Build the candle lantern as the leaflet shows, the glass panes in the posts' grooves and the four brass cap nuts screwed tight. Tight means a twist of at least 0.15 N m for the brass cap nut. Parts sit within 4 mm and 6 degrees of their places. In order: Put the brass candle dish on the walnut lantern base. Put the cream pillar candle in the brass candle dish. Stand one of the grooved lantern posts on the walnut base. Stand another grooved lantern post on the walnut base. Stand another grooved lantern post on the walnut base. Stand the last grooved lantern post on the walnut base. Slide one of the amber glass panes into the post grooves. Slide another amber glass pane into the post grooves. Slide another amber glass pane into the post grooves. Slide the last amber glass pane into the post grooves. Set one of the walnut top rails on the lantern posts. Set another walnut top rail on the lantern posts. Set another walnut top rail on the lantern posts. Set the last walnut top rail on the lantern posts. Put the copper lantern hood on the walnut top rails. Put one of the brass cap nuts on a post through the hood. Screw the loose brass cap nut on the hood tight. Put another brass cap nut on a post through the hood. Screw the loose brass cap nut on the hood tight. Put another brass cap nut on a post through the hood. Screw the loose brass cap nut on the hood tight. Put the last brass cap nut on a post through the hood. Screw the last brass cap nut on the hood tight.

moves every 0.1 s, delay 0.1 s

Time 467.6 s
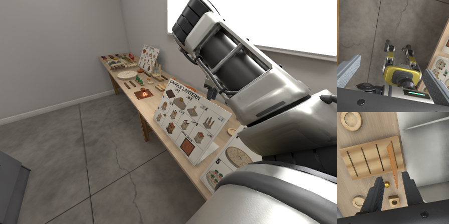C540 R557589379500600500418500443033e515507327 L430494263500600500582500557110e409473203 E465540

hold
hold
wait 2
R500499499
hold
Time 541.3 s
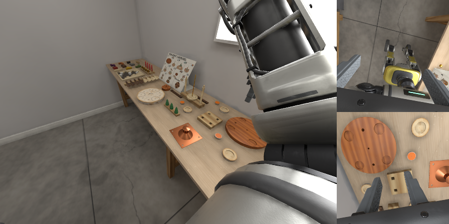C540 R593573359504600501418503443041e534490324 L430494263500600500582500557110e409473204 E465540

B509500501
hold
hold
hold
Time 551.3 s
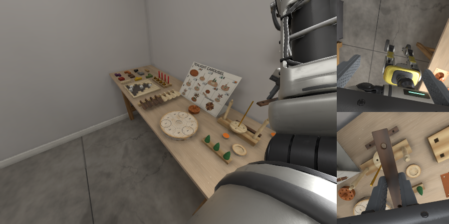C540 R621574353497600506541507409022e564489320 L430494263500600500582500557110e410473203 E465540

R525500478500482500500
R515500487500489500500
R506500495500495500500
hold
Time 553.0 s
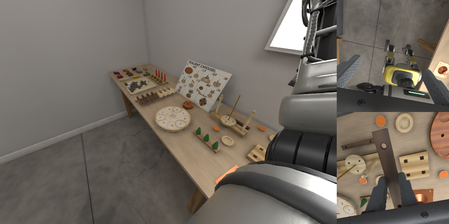C540 R628574346496600506557507418022e572489315 L430494263500600500582500557110e411473201 E465540

B454500501
B451500501
B448500500
B445500500
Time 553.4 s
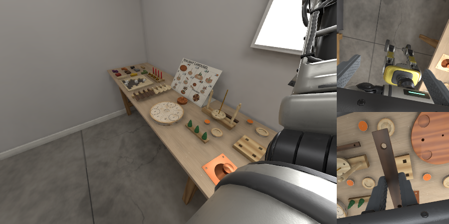C540 R628574346496600506557507418022e573489315 L430494263500600500582500557110e411473201 E465540

B442500501
B439500501
B436500501
B434500500
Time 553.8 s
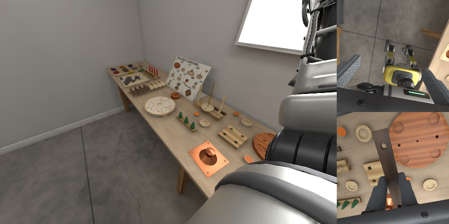C540 R628574346496600506557507418022e573489314 L430494263500600500582500557110e412473200 E465540

B432500500
B431500501
B429500501
B427500501
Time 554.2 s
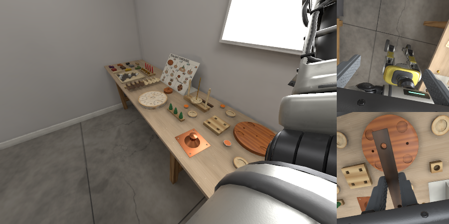C540 R628574346496600506557507418022e573489314 L430494263500600500582500557110e412473200 E465540

B426500501
B426500501
B425500500
B424500500
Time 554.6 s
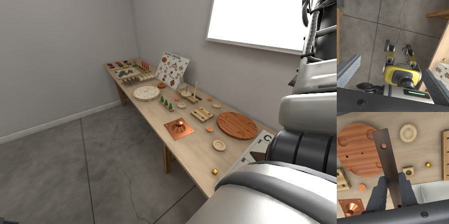C540 R628574346496600506557507418022e573489314 L430494263500600500582500557110e412473200 E465540

B424500501
B424500501
B424500501
B425500501
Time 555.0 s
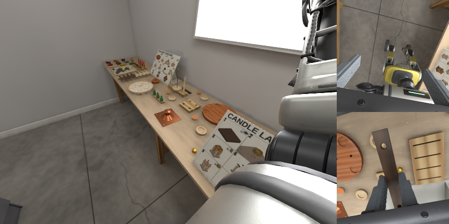C540 R628574346496600506557507418022e573489314 L430494263500600500582500557110e412473199 E465540

B426500501
B426500500
B427500500
B429499501
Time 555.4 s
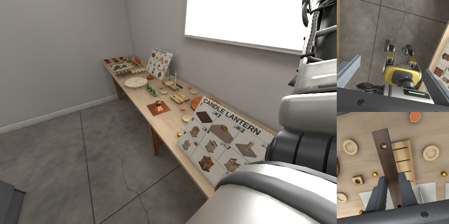C540 R628574346496600506557507418022e573489314 L430494263500600500582500557110e412473200 E465540

B431499501
B433500501
B435501501
B438500501
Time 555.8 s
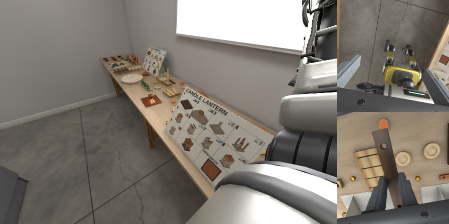C540 R628574346496600506557507418022e573489314 L430494263500600500582500557110e411473200 E465540

B440500500
B443500500
R500500500 B445500501
B449500501
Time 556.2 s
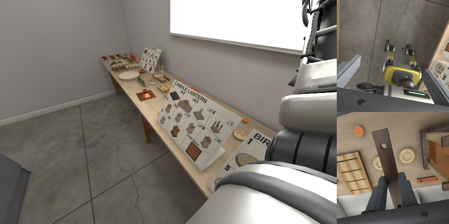C540 R628574347496600506557507418022e572489315 L430494263500600500582500557110e411473201 E465540

B452500500
B455500500
B459500501
B463500501
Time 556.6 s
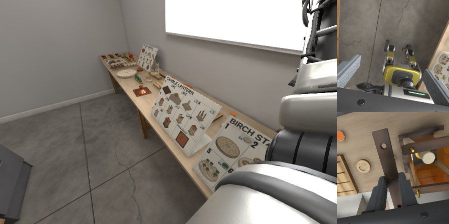C540 R628574346496600506557507418022e572489315 L430494263500600500582500557110e411473201 E465540

B466500500
B470500500
B474500500
B478500500
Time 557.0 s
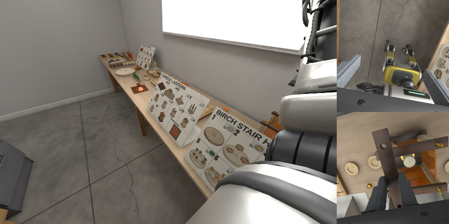C540 R628574346496600506557507418022e571489316 L430494263500600500582500557110e410473202 E465540

B483500500
B487500500
B491500500
B495500500
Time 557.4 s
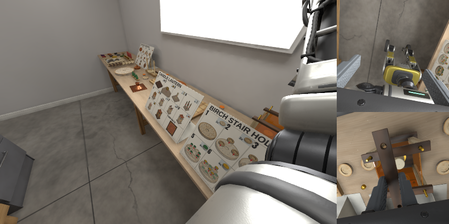C540 R628574346496600506557507418022e571489317 L430494263500600500582500557110e410473203 E465540

hold
hold
hold
hold
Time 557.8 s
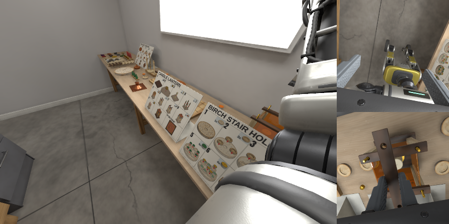C540 R628574346496600506557507418022e571489317 L430494263500600500582500557110e410473203 E465540

hold
R492503505
R484507510
R480509512
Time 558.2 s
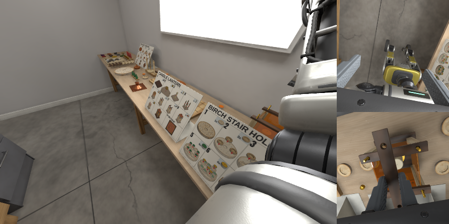C540 R626575348496600506557507418022e569489318 L430494263500600500582500557110e409473203 E465540

R479509512
R479509512
R481509511500501500500
R486509508
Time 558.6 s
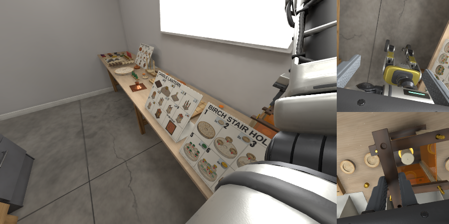C540 R617579353496600506557507418022e563490321 L430494263500600500582500557110e410473203 E465540

R492508504
R497504502
hold
R500500500
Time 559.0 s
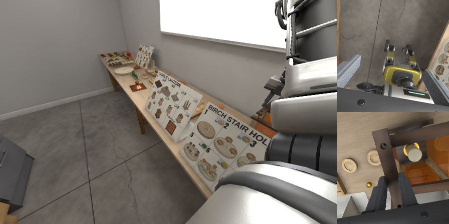C540 R614582355496600506556507418022e562490321 L430494263500600500582500557110e410473203 E465540

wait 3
R500500501
R500502501
R500504500
R500506500
R500506500
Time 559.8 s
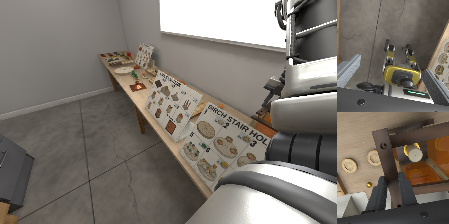C540 R614583355496600506556507418022e563491322 L430494263500600500582500557110e410473203 E465540

R500505500
R500505500
R500505500
R500505500
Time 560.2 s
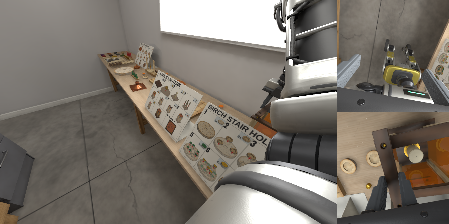C540 R614585355496600506556507418022e563492322 L430494263500600500582500557110e410473203 E465540

R500505500
R500506500
R500506500
R500505500
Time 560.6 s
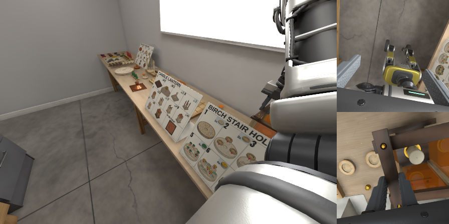C540 R614588355496600506557507418022e564493323 L430494263500600500582500557110e410473203 E465540

R500505500
R500505500
hold
R500500500
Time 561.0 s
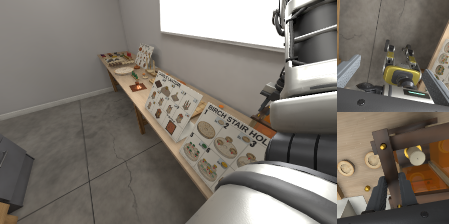C540 R614589355496600506557507418022e565494323 L430494263500600500582500557110e410473203 E465540

hold
hold
hold
hold
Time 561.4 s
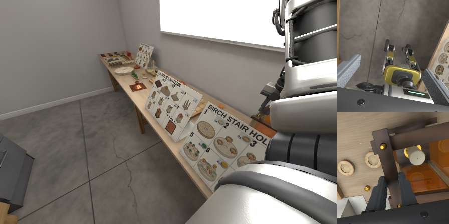C540 R614589355496600506556507418022e564494323 L430494263500600500582500557110e410473203 E465540

hold
R500500500500500500519
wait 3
R500499500
R500490500
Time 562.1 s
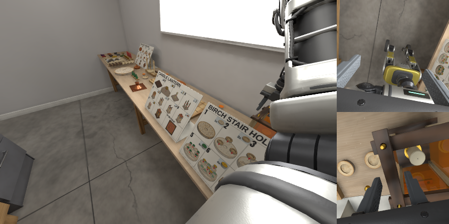C540 R614589355496600506556507418041e564494323 L430494263500600500582500557110e410473203 E465540

R500476500
R500466500
R500461500
R500471500
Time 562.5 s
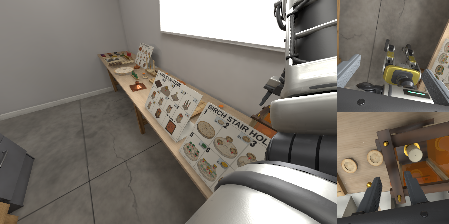C540 R614578355496600506556507418041e560488320 L430494263500600500582500557110e410473203 E465540

R500488500
hold
hold
hold
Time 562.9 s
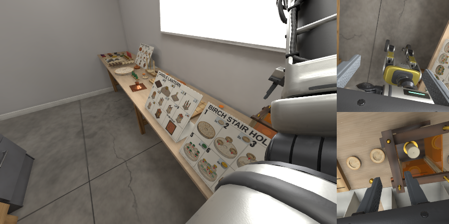C540 R614573355496600506556507418041e560487320 L430494263500600500582500557110e410473203 E465540

B502500500
B507500500
B513500500
B519500499
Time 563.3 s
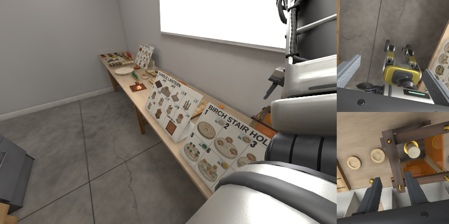C539 R614573355496600506556507418041e559487321 L430494263500600500582500557110e409473204 E465540

R499500501 B525500499
B531500499
B536500499
B542500499
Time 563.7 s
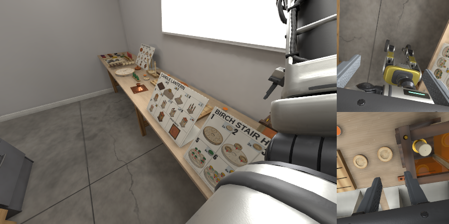C540 R614573355496600506556507418041e558487322 L430494263500600500582500557110e408473205 E465540

B547500499
B551500499
B555500498
B559500498
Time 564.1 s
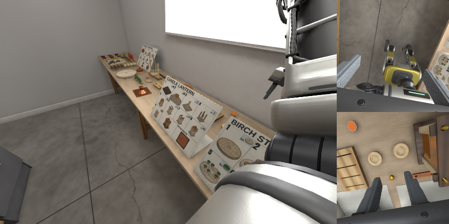C540 R614573355496600506556507418041e558487322 L430494263500600500582500557110e408473206 E465540

B563500498
B566500498
B568500498
B570500498
